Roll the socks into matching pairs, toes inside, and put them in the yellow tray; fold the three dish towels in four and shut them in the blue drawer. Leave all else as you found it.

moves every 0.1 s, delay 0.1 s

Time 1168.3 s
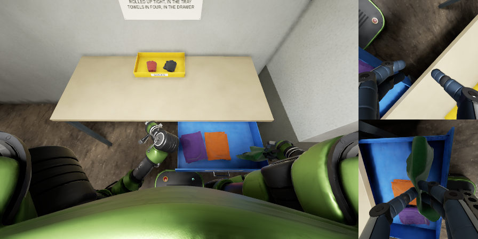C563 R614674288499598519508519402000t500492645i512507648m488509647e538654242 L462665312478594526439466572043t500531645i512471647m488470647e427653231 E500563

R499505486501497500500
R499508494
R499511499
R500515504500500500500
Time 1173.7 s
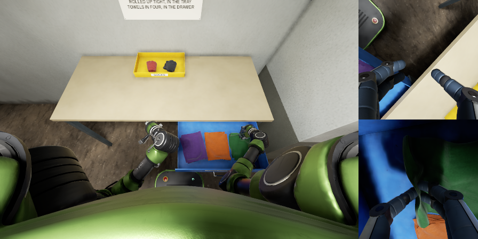C563 R614731336500598521500521402000t500492645i512507648m488509647e556655249 L462665312478594526439466572043t500531645i512471647m488470647e427653231 E500563

hold
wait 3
R499498499501500500500t500520489i500484491m500484492
R499497499t500503496i500500497m500499497
R499496499502500500500t500485500i500516499m500514499
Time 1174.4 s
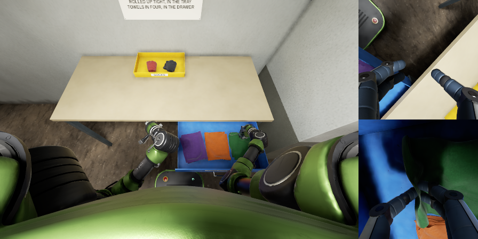C563 R614731337500598522500522402000t500492645i512507647m488509647e557655249 L462665312478594526439466572043t500531645i512471647m488470647e427653231 E500563

R500495499t500479501i500518500m500518500
Rt500478501i500521500m500519500
Rt500488500i500512500m500510500
R500499499501500500500t500496500i500505500m500504500
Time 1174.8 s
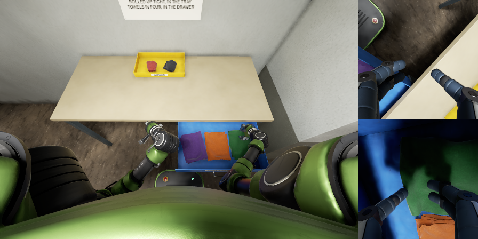C563 R614730337500597523500523403037t500472645i512525647m488526646e556655249 L462665312478594526439466572043t500531645i512471647m488470647e427653231 E500563

hold
Rt500501500
hold
R499499500
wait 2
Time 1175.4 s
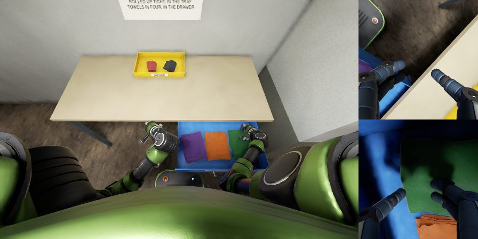C563 R614730337500597524500524403041t500471645i512528647m488528646e556655249 L462665312478594526439466572043t500531645i512471647m488470647e427653231 E500563

hold
R499498497t500503500i500497500m500497500
R498496494t500505499i500496499m500496499
R498490490t500503500i500497500m500497500
R499481486t500507499i500494499m500495499
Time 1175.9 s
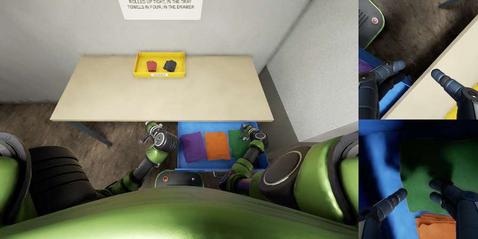C563 R614730336500597524500524403035t500474645i512526646m488526646e556655248 L462665312478594526439466572043t500531645i512471647m488470647e427653231 E500563

R501470483501500500500t500499500i500500501m500501500
R502460481503500500500i500501500m500500501
R504453482504500500500t500497501m500501501
R504450482504500500500i500501500
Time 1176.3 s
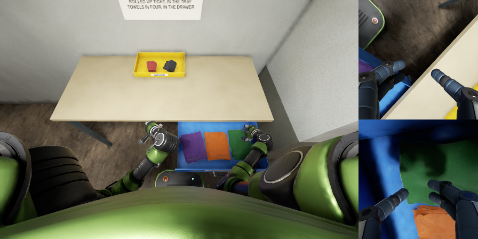C563 R614721331500597525500525403033t500474645i512524647m488525646e552655245 L462665312478594526439466572043t500531645i512471647m488470647e427653231 E500563

R504448482503500500500
R503449480503499500500
R499449478502498500500
R494452477502496500500
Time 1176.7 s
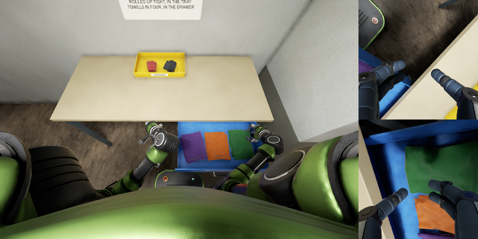C563 R616705326500596529500529404034t500474646i512525647m488525647e548655241 L462665312478594526439466572043t500531645i512471647m488470647e427653231 E500563

R486460480500493498500
R479471485498489495500
R475484492496485492500
R475492498495482489500
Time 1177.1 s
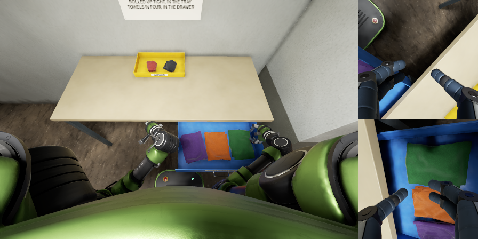C563 R612693320500596529509529405034t500474646i512525647m488525647e543654239 L462665312478594526439466572043t500531645i512471647m488470647e427653231 E500563

R478498504495481488500
R480500507496480487500
R481501508496480487500
R482501508497480486500
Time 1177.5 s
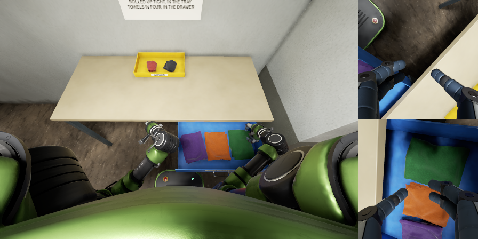C563 R605693321507597525531521407034t500474646i512525647m488525647e541654236 L462665312478594526439466572043t500531645i512471647m488470647e427653231 E500563

R483501509497481486500
R483501509498481486500
R483500509498481486500
R483500509498480486500
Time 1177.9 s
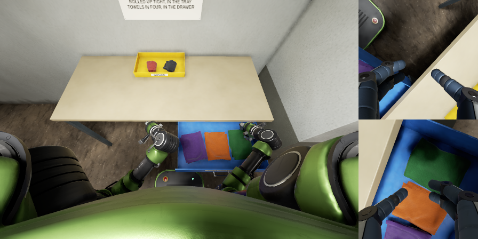C563 R600693324517596524552512415034t500474646i512525647m488525647e541653234 L462665312478594526439466572043t500531645i512471647m488470647e427653231 E500563

R483500509498480486500
R483500509499480486500
R483499508499480486500
R482498508499480486500
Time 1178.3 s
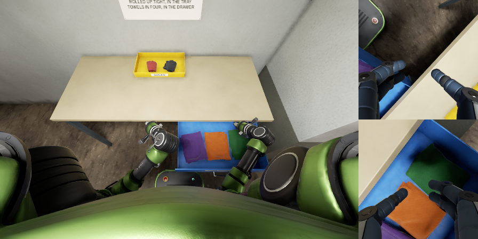C563 R595693327526593527570501428034t500474646i512525647m488525647e542653231 L462665312478594526439466572043t500531645i512471647m488470647e427653231 E500563

R482498508499480487500
R482498509500480487500
R482498509500480487500
R482498508500480487500
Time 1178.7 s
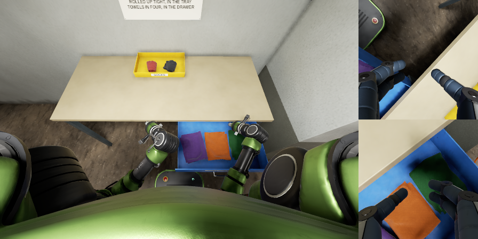C563 R590693330533589532583489445034t500474646i512525647m488525647e543653229 L462665312478594526439466572043t500531645i512471647m488470647e427653231 E500563

R482497508500480487500
R482497507500480487500
R482497507500480486500
R481497506500480486500
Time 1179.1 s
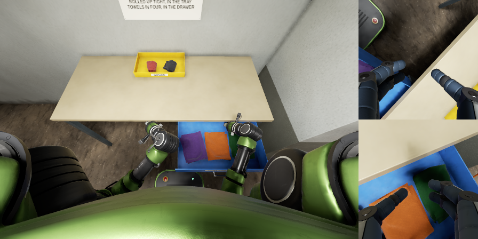C563 R584692333538583540590477464034t500474646i512525647m488525647e544653227 L462665312478594526439466572043t500531645i512471647m488470647e427653231 E500563

R482496505501480487500
R482496505501480487500
R482496504501480487500
R482496503500480487500
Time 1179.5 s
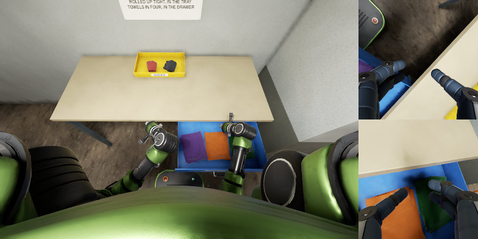C563 R579691335540577549591463483034t500474646i512525647m488525647e545652224 L462665312478594526439466572043t500531645i512471647m488470647e427653231 E500563

R482496502500479487500
R483496502500479487500
R483496502500479487500
R482496501501480487500
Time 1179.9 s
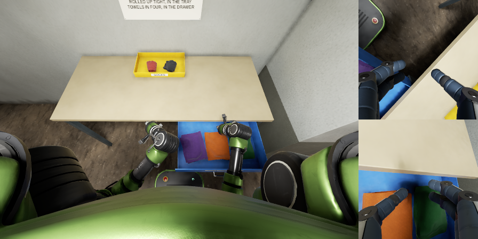C563 R573689336539572558587451503034t500474646i512525647m488525647e546652222 L462665312478594526439466572043t500531645i512471647m488470647e427653231 E500563

R482496500501480487500
R482496500501480488500
R482497499500479488500
R482497499500479488500
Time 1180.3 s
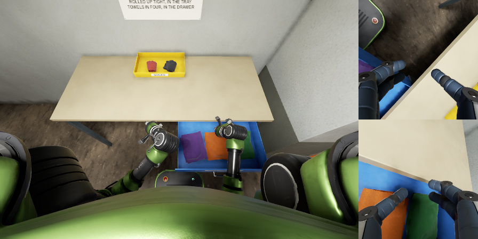C563 R568688337535566566577439520034t500474646i512525647m488525647e548651219 L462665312478594526439466572043t500531645i512471647m488470647e427653231 E500563

R482497498500479487500
R482497498500479487500
R482498497500479487500
R482498496500479488500
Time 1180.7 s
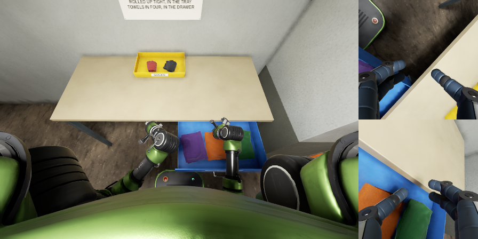C563 R562687337528562574561430536034t500474646i512525647m488525647e550650217 L462665312478594526439466572043t500531645i512471647m488470647e427653231 E500563

R483499495500480488500
R483499495500480488500
R484500495500479488500
R484500494499479488500
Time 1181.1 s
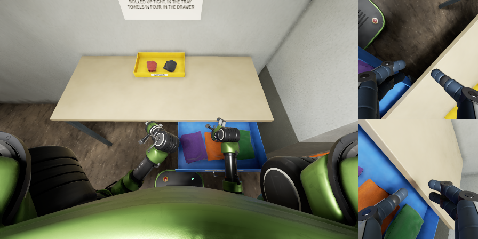C563 R557687336519559579542423547034t500474646i512525647m488525647e552650215 L462665312478594526439466572043t500531645i512471647m488470647e427653231 E500563

R485500493499479488500
R485501492499480487500
R487501491499480488500
R488501491499481489500
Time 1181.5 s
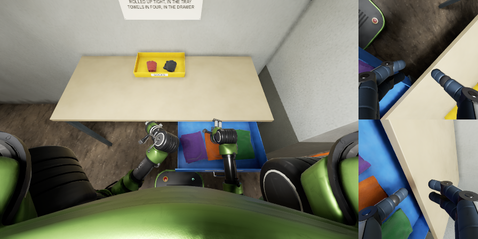C563 R552687334509558581520419555034t500474646i512525647m488525647e553649213 L462665312478594526439466572043t500531645i512471647m488470647e427653231 E500563

R491501492499484491500
R492501494499488493500
R495501496499492495500
hold
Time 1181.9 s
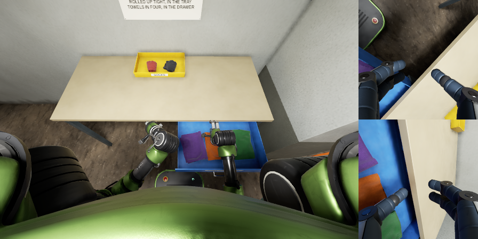C563 R549688332501558581503419558034t500474646i512525647m488525647e555648211 L462665312478594526439466572043t500531645i512471647m488470647e427653231 E500563

hold
R500500499
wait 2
B497499500
B488494500
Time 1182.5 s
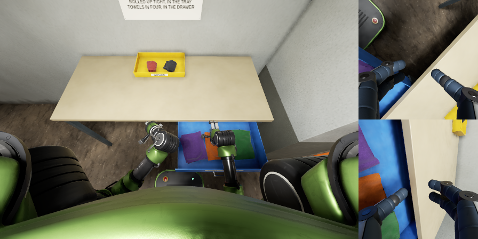C563 R548688331500558581500419558034t500474646i512525647m488525647e555648211 L462665312478594526439466572043t500531645i512471647m488470647e427653231 E500563

B475487500
B462481499
B452476499
B445473499
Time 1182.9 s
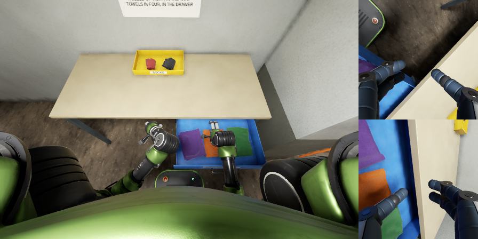C563 R550686326501559581501419559034t500474646i512525647m488525647e556646204 L463664309478594526440466573043t500531645i512471647m488470647e428651227 E500563

B443471499
B446473499
B452476500
B461480500
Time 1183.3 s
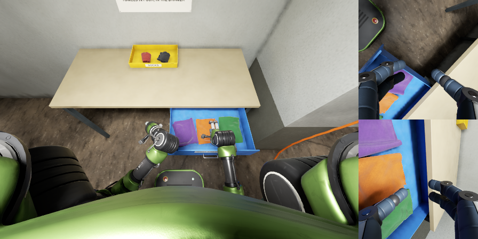C563 R553689329499558581500419558034t500474646i512525647m488525647e560650209 L467667310478594526439466571043t500531645i512471647m488470647e432654229 E500563

B472486500
B485492499
hold
hold
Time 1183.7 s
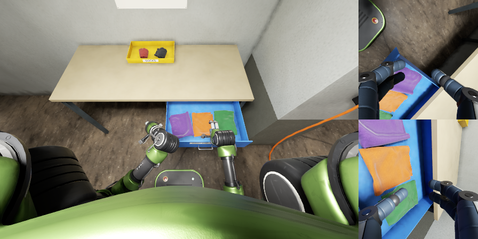C562 R550687333500558581500419558034t500474646i512525647m488525647e557647214 L464664315478594527440465572043t500531645i512471647m488470647e429652235 E500563

hold
hold
hold
R501499496t500501500i500499500m500499500
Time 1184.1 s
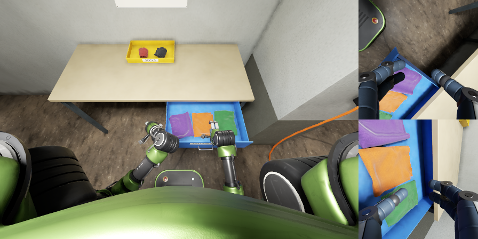C563 R551689332499559581499419559034t500474646i512525647m488525647e559650211 L465667312478594526439466571043t500531645i512471647m488470647e431654230 E500563

R500499490t500503499m500498499
R499500483501500500500t500507498i500495499m500494499
R498502471502500500500t500502500i500498500m500498500
R498504462503500500500t500506499i500495499m500495499
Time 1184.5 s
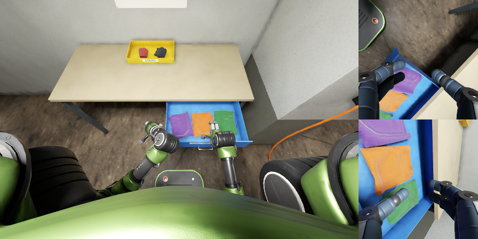C563 R557687331499558581500419558030t500476645i512524646m488523646e565646211 L471664314478594526439466571043t500531645i512471647m488470647e437652232 E500563

R498506454503500500500t500498501i500501500m500502500
R498507451503500500500
R498510453504500500500t500496501i500502501m500503501
R498513456
